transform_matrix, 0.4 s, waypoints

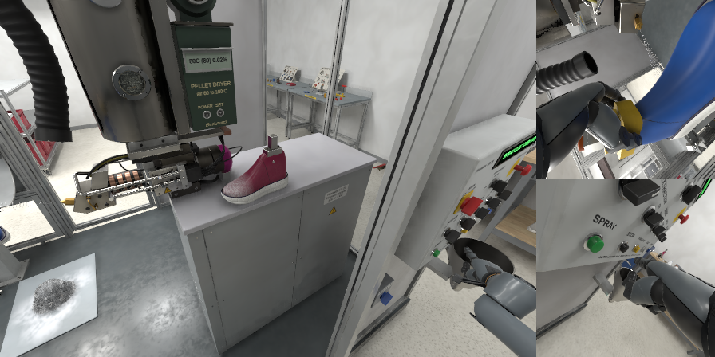R 731 -427 107, 26 -8 -96, 92 -28 27, 0, tips 34 82 88, 33 144 95, 6 40 65, -13 37 59. L 324 976 458, 1 94 -35, -97 8 21, 51, tips 22 -12 124, 27 -80 125, 6 -79 125, -15 -77 121. Base. Head 18 32. Camera 137 32 746, 81 26 -53, 31 -95 0
right matrix: 0.292 0.920 0.260 0.731 0.956 -0.280 -0.084 -0.427 -0.004 0.273 -0.962 0.107; gripper: 0.000; thumb: 0.034 0.082 0.088; index: 0.033 0.144 0.095; middle: 0.006 0.040 0.065; ring: -0.013 0.037 0.059
left matrix: -0.223 -0.975 0.005 0.324 -0.344 0.084 0.935 0.976 -0.912 0.207 -0.354 0.458; gripper: 0.051; thumb: 0.022 -0.012 0.124; index: 0.027 -0.080 0.125; middle: 0.006 -0.079 0.125; ring: -0.015 -0.077 0.121
base: 0.000 0.000 0.000
head: 0.315 0.558

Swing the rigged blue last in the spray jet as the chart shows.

right matrix: 0.283 0.922 0.263 0.731 0.959 -0.273 -0.077 -0.430 0.001 0.274 -0.962 0.107; thumb: 0.034 0.081 0.088; index: 0.033 0.145 0.094; ring: -0.013 0.037 0.060
left matrix: -0.014 -0.978 -0.210 0.304 -0.357 -0.192 0.914 0.990 -0.934 0.088 -0.347 0.478; gripper: 0.037; thumb: 0.021 -0.053 0.112; index: 0.024 -0.054 0.119; middle: 0.006 -0.065 0.122; ring: -0.014 -0.071 0.120
base: 0.000 0.000 0.001
head: 0.313 0.558
